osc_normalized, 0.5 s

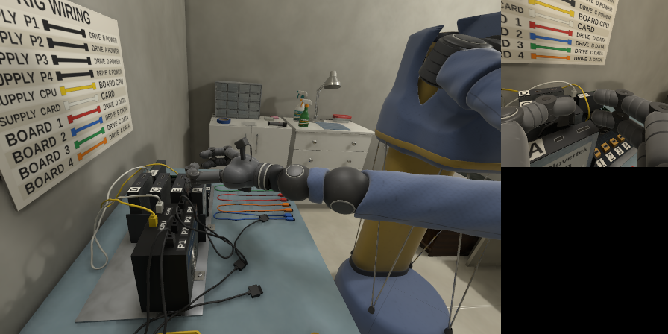R 245 -987 994, -53 -85 -9, -85 52 8, 22, tips 0 -23 159, 15 21 160, -15 21 160. Base. Camera 787 -902 1231, -91 9 -41, 7 100 7

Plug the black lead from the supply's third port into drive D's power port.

[0.015, 0.012, 0.104, 0.265, -0.254, -0.417, 0.51, 0.000, -0.001, -0.007, 0.000, 0.000, 0.000, 0.000, 0.000, 0.000, 0.000, 0.000, 0.000]
